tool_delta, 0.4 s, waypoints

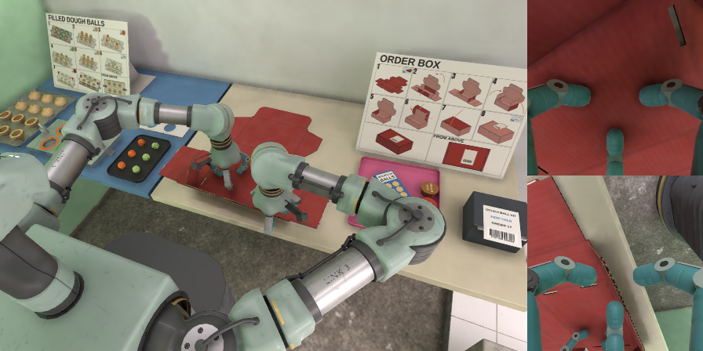R -34 726 485, -3 99 15, -96 1 -29, 39, tips 0 -28 133, 24 14 133, -24 14 133. L -171 784 671, 0 100 0, -90 0 43, 52, tips 0 34 135, 29 -17 135, -29 -17 135. Base. Camera 1593, -6 76 65, 100 8 0

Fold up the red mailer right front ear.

R500500500500500500501t500500500i500500500m500500500 L500500511500500500501t500500500i500500500m500500499 B500500500
